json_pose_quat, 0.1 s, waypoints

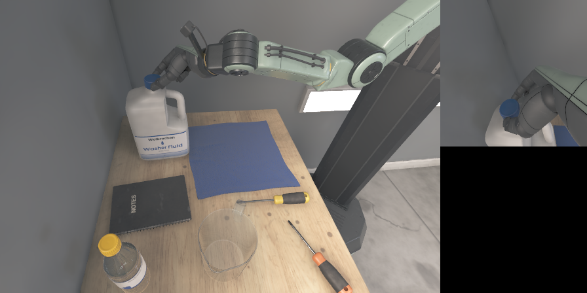R 645 -581 268, 55 -58 -60, -73 -68 -1, 24, tips 17 26 148, 20 85 150, 8 54 76, -14 52 67. Camera 999 -117 594, -58 -39 -72, -60 80 5
{"arm": {"position": [0.645, -0.581, 0.268], "rotation": [0.174, 0.819, -0.359, 0.412], "gripper": 0.024, "thumb": [0.017, 0.026, 0.148], "index": [0.020, 0.085, 0.150], "middle": [0.008, 0.054, 0.076], "ring": [-0.014, 0.052, 0.067]}}

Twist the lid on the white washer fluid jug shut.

{"arm": {"position": [0.647, -0.584, 0.256], "rotation": [0.221, 0.777, -0.452, 0.379], "gripper": 0.009, "thumb": [0.022, 0.058, 0.139], "index": [0.025, 0.053, 0.140], "middle": [0.008, 0.053, 0.076]}}
